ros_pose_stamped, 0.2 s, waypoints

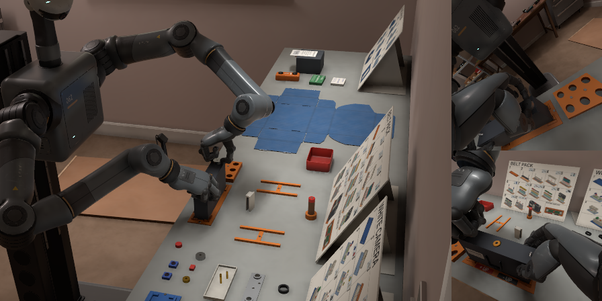R 510 -93 920, 2 50 -86, 100 -2 1, 34, tips 17 21 124, 26 71 124, 6 71 124, -14 43 56. L 512 50 936, 0 -2 -100, 100 4 0, 10, tips 18 -28 107, 25 -63 109, 6 -45 64, -14 -43 57. Base. Camera 929 -1412 1789, -23 85 -47, 97 24 -3
right_pose: {position: {x: 0.5104, y: -0.0928, z: 0.9200}, orientation: {x: -0.690, y: -0.674, z: -0.189, w: 0.181}}
right_gripper: {position: 0.0337}
right_thumb: {thumb_x: 0.0166, thumb_y: 0.0205, thumb_z: 0.1235}
right_index: {index_x: 0.0257, index_y: 0.0707, index_z: 0.1244}
right_middle: {middle_x: 0.0056, middle_y: 0.0707, middle_z: 0.1243}
right_ring: {ring_x: -0.0135, ring_y: 0.0427, ring_z: 0.0565}
left_pose: {position: {x: 0.5116, y: 0.0502, z: 0.9356}, orientation: {x: 0.692, y: 0.722, z: -0.005, w: 0.008}}
left_gripper: {position: 0.0097}
left_thumb: {thumb_x: 0.0176, thumb_y: -0.0277, thumb_z: 0.1074}
left_index: {index_x: 0.0254, index_y: -0.0626, index_z: 0.1089}
left_middle: {middle_x: 0.0056, middle_y: -0.0451, middle_z: 0.0638}
left_ring: {ring_x: -0.0135, ring_y: -0.0426, ring_z: 0.0567}
base: {forward: 0.0000, left: 0.0000, turn_left: 0.000}

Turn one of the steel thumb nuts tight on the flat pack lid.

right_pose: {position: {x: 0.5106, y: -0.0933, z: 0.9180}, orientation: {x: -0.691, y: -0.674, z: -0.188, w: 0.181}}
right_gripper: {position: 0.0193}
right_thumb: {thumb_x: 0.0206, thumb_y: 0.0525, thumb_z: 0.1135}
right_index: {index_x: 0.0247, index_y: 0.0538, index_z: 0.1195}
right_middle: {middle_x: 0.0056, middle_y: 0.0554, middle_z: 0.1192}
right_ring: {ring_x: -0.0134, ring_y: 0.0424, ring_z: 0.0568}
left_pose: {position: {x: 0.5096, y: 0.0506, z: 0.9345}, orientation: {x: 0.841, y: 0.541, z: -0.003, w: 0.006}}
left_gripper: {position: 0.0000}
left_thumb: {thumb_x: 0.0177, thumb_y: -0.0326, thumb_z: 0.1054}
left_index: {index_x: 0.0244, index_y: -0.0547, index_z: 0.1059}
left_middle: {middle_x: 0.0056, middle_y: -0.0451, middle_z: 0.0637}
left_ring: {ring_x: -0.0134, ring_y: -0.0424, ring_z: 0.0568}
